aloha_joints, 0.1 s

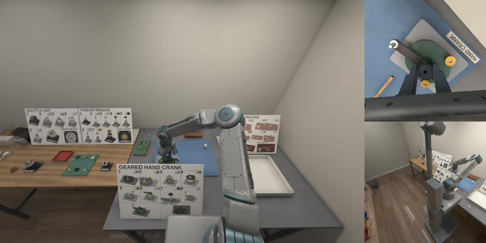R joints 11 58 59 105 -62 56 -151, 495 257 95, 0 0 -100, -74 67 0, 27. Torso joints 615. Base. Camera 10 152 788, 78 1 -62, 2 -100 0
[0.184, 1.021, 1.038, 1.834, -1.082, 0.982, -2.633, 0.24, 0.615, 0.000, 0.000, 0.000]

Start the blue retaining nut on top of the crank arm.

[0.175, 1.021, 1.020, 1.833, -1.081, 0.969, -2.512, 0.00, 0.615, 0.000, 0.000, 0.000]
